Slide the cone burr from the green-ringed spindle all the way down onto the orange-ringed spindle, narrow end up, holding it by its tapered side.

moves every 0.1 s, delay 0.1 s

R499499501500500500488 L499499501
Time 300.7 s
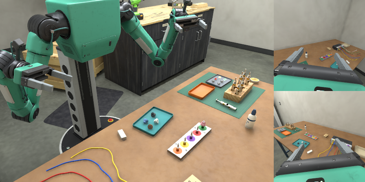C531 R444578396595523478483479404110e369643452 L572559496517512402402509484110e542632593

R505501502501501501500
R513503502503503503487
R523505503505506506500
R532508504507508508488
R541511506508508508500
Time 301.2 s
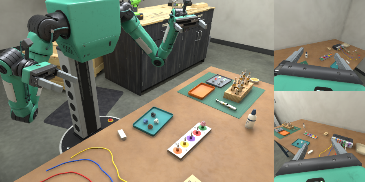C531 R451580397592530474479483404076e369642449 L572559496518512402402509484110e542632593

R547512507508508508488e526495472
R550512507508509509500e536494470
R552512507508509509488e543493470
R552512508508509509500e548493473
R552513508508508509488e554493477
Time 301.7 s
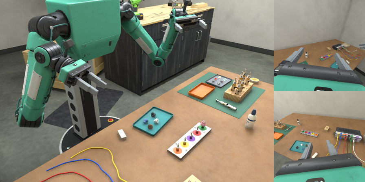C531 R477586400581548467466492406050e383639435 L572559496518512402402509483110e542632593

R552512508508508509500e548487474
R552513509508508508500e537476467
R551513508508509509500e531469462
R551514508508508509500e534465464
R551514508508508509500e538464468
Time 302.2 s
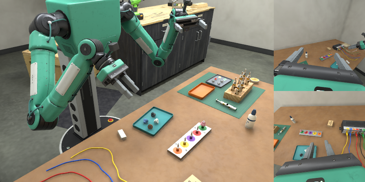C531 R502593404568563463454498411038e405630420 L572559496518512402402509483110e542632593

R551514508509508508500e540464473
R550514508509509508500e543463478
R550515508509508508500e544461483
R551516509509508509500e545460488
R551516509509508509500e547459493
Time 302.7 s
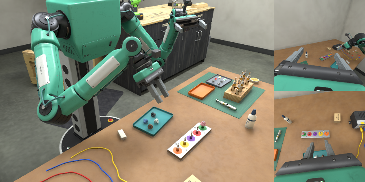C531 R531602409549579465440502420038e427611408 L572559496518512402402509483110e542632593

R551517509509508508500e547459497
R549518509509508508500e547460502
R548520508508508508500e549467512
R548521508508509508500
R544524508509509508500
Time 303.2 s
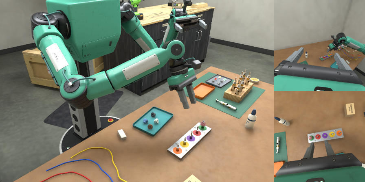C531 R557612413530590470428501431038e451591408 L572559497518512402402509483110e542632593

R536526508509508508500
R524525506507506507500
R514522505505504505500
R506515503503503502500
hold
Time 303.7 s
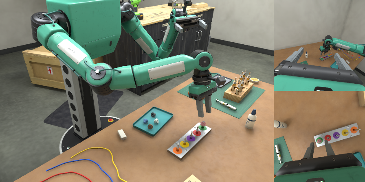C531 R572624416515596478420499440038e470586422 L572559497517512402402509483110e542632593

hold
hold
hold
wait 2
R497498500
hold
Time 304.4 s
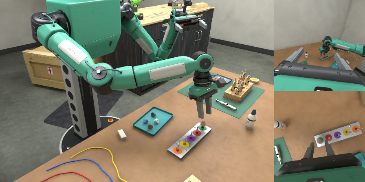C531 R572625416515597479420499441038e471587423 L572559497517512402402509484110e542632593

hold
hold
R499507500
R499516499
R499524499
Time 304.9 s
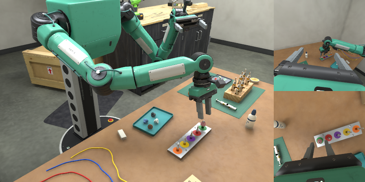C531 R572627416515597479420499441038e471587423 L572559497517512402402509484110e542632593

R499525499
R499522500
R498515500
R498508500
hold
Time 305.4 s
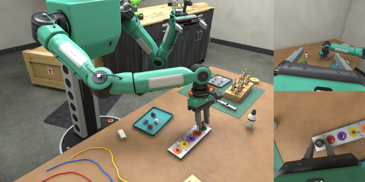C531 R572638416515597479420499441038e470591425 L572559497517512402402509484110e542632593

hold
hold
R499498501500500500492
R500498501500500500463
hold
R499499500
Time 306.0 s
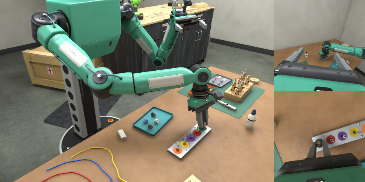C531 R572638416515597479420499441021e470592425 L572559497517512402402509484110e542632593

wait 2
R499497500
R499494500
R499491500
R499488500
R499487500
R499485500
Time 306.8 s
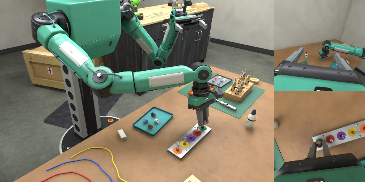C531 R572635416515597479420499441021e470590425 L572559497517512402402509484110e542632593

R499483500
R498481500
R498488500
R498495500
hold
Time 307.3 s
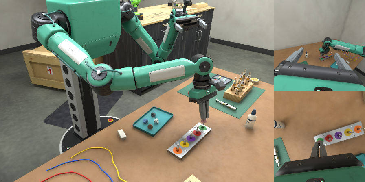C531 R572628416515596479420499441000e471587423 L572559497517512402402509484110e542632593

hold
hold
R498499500500500500537
hold
hold
R499499500
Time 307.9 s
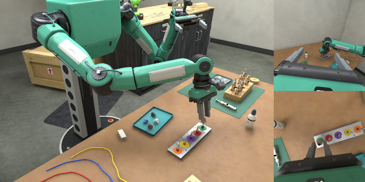C531 R572628416515597479420499441037e471587423 L572559497517512402402509484110e542632593

hold
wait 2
R498503500495500501500
R498508500491500501500
R499512500489500502500
R499512500490500502500
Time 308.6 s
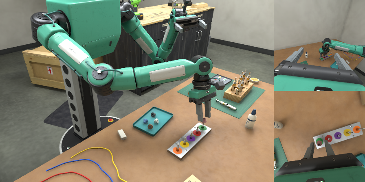C531 R572630416514595473420495441037e471588424 L572559497517512402402509484110e542632593

R498510500493500501500
R498507500496500500500
hold
hold
hold
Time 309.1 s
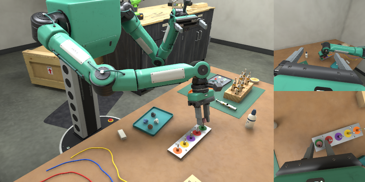C531 R572635416512592462420487442037e472589426 L572559497517512402402509484110e542632593

R499499500500500500463
hold
R498499500
hold
R499498500501500500500
R499495500502500500500
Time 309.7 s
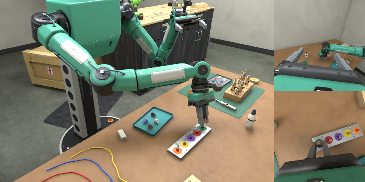C531 R572635416512592462420487442021e472589426 L572559497517512402402509484110e542632593

R499492501504500499500
R499489500507500498500
R498487500510500498500
R498485500510500499500
R498487501507500499500
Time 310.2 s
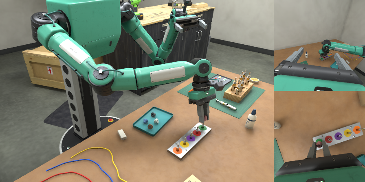C531 R572631416514595471420494441021e471588424 L572559497517512402402509484110e542632593

hold
R499497500
hold
hold
R493499495500492500500
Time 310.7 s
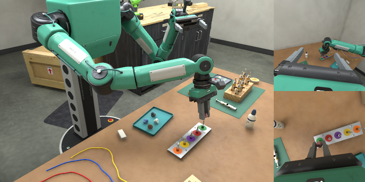C531 R572628416514596477420498441021e471587424 L572559497517512402402509484110e542632593

R487499489500484500500
R481499483500481500500
R478498480501481500500
R474498475501481500500
R470498471500481500500
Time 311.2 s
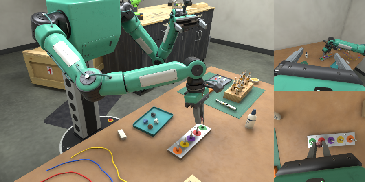C531 R564628409520596482439498421021e462588415 L572559497517512402402509484110e542632593

R467499469500481500500
R467498469500481500500e467504480
R468498470500481501500
R470499472500481501500
R474501476500481500500
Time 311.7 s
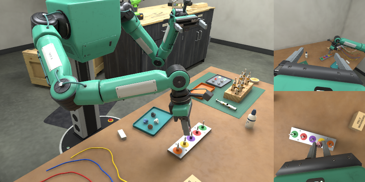C531 R549627393524596490470497405021e445590403 L572559497517512402402509484110e542632593

R478503481500481500500
R485507487500485500500
R492508493500489500500
R497507498
R498502500500498500500
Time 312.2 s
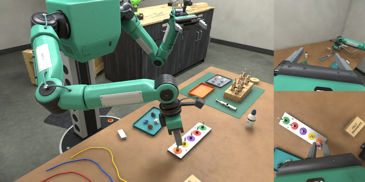C531 R541630385526596497496498400021e435589399 L572559496517512402402509484110e542632593

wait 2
R499499500
hold
R499500500
R499504501
R499506501
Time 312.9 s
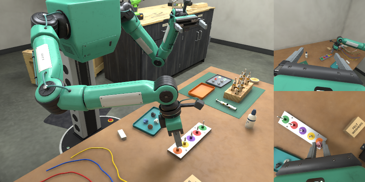C531 R541631385526596497497498400021e434590399 L572559496517512402402509484110e542632593

R500506501
R500505500
R499505500
R499505501500498500500
R499505501500494500500
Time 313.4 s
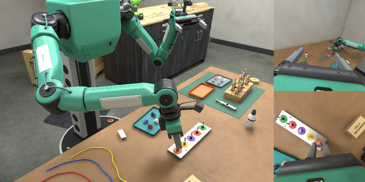C531 R541634385526596497497498400021e434591399 L572559497517512402402509484110e542632593

R499502501500491500500
R499502500500489500500
R500500500500491500500
R500498501500495500500
hold
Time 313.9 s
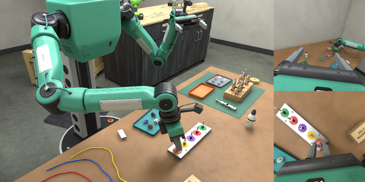C531 R541636385526597501511498401021e434591399 L572559497517512402402509484110e542632593

hold
R500501500500500499508
R499504500
R499507500
R499506500
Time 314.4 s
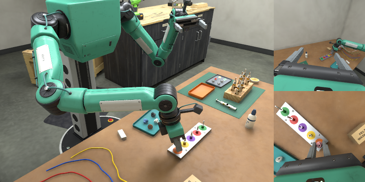C531 R541637385527596501513498401022e434591399 L572559497517512402402509484110e542632593

R499504501
R499503501
hold
hold
R499500500500500500514
hold
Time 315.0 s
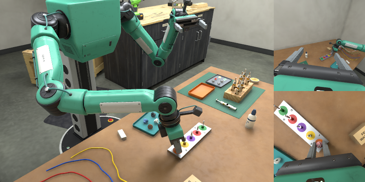C531 R541639385527596501512498401022e434592400 L572559497517512402402509484110e542632593

hold
hold
R499494501
R499485501
R498474500
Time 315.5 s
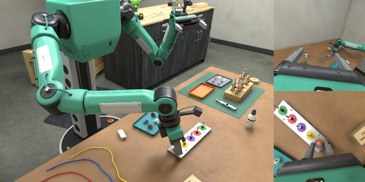C531 R541639385527596501512498401036e434592399 L572559496517512402402509484110e542632593

R496465500500500500503
R491461500500500500523
R482461499
R477465498500500500511
R478472498
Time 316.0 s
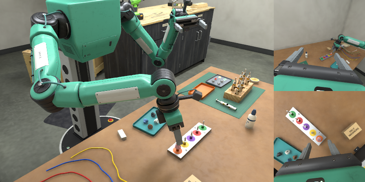C531 R539624385527596501512498401059e431586396 L572559497517512402402509484110e542632593

R485482499
R493492500
hold
hold
R499499501
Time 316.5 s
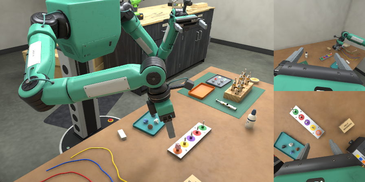C531 R531614384527596501512498401070e426583393 L572559496517512402402509484110e542632593

hold
hold
hold
hold
hold
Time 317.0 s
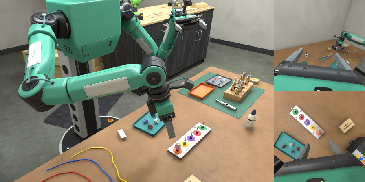C531 R531614384527596501512498401070e426583393 L572559496517512402402509484110e542632593

hold
hold
hold
hold
hold
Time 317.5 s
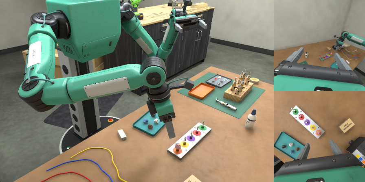C531 R531614384527596501512498401070e426583393 L572559496517512402402509484110e542632593

done
